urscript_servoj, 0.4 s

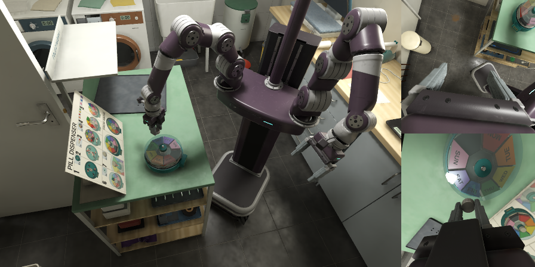R joints 27 27 27 98 -2 28 -116, 402 -364 120, 0 -2 -100, 100 1 0, 31. L joints 32 1 -1 135 37 43 82, 350 259 308, 33 -28 -90, -64 -77 1, 94. Torso joints 795. Base. Camera 912 165 1009, -54 -30 -79, -54 84 4
servoj([0.4664, 0.4745, 0.4650, 1.7021, -0.0299, 0.4913, -2.0207]) # right
rq_move(172) # right
servoj([0.5548, 0.0213, -0.0254, 2.3575, 0.6485, 0.7556, 1.4263]) # left
rq_move(0) # left
set_torso([0.795])
set_base([0.000, 0.000, 0.0000])

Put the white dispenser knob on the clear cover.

servoj([0.2827, 0.4980, 0.4387, 1.6551, -0.0088, 0.5415, -2.0854]) # right
rq_move(255) # right
servoj([0.5558, 0.0213, -0.0254, 2.3574, 0.6496, 0.7571, 1.4246]) # left
set_base([0.000, 0.000, -0.0001])
